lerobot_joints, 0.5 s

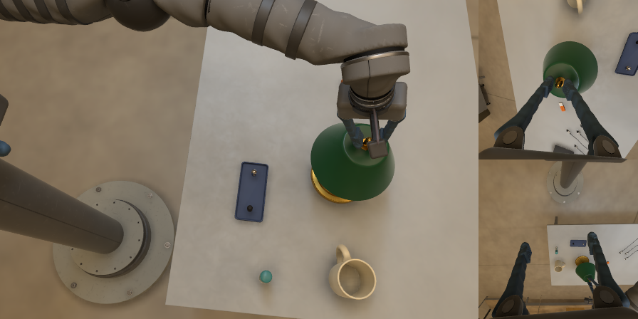R joints 131 31 -80 108 -96 135 -155, 327 -94 521, 0 0 -100, -19 98 0, 124. L joints 99 4 -120 23 -87 84 -102, 805 168 240, 29 -3 -96, -95 7 -29, 21. Camera 601 -130 874, -6 33 -94, 99 13 -1
{"right_j1.pos": 130.9, "right_j2.pos": 31.3, "right_j3.pos": -79.6, "right_j4.pos": 107.5, "right_j5.pos": -95.6, "right_j6.pos": 134.9, "right_j7.pos": -154.7, "right_grip.pos": 100, "left_j1.pos": 99.0, "left_j2.pos": 4.2, "left_j3.pos": -119.8, "left_j4.pos": 23.1, "left_j5.pos": -86.9, "left_j6.pos": 83.8, "left_j7.pos": -102.0, "left_grip.pos": 17}

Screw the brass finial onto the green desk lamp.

{"right_j1.pos": 130.9, "right_j2.pos": 31.3, "right_j3.pos": -79.6, "right_j4.pos": 107.5, "right_j5.pos": -95.6, "right_j6.pos": 134.9, "right_j7.pos": -154.8, "right_grip.pos": 100, "left_j1.pos": 98.8, "left_j2.pos": 3.8, "left_j3.pos": -119.7, "left_j4.pos": 22.4, "left_j5.pos": -87.2, "left_j6.pos": 84.2, "left_j7.pos": -32.6, "left_grip.pos": 17}
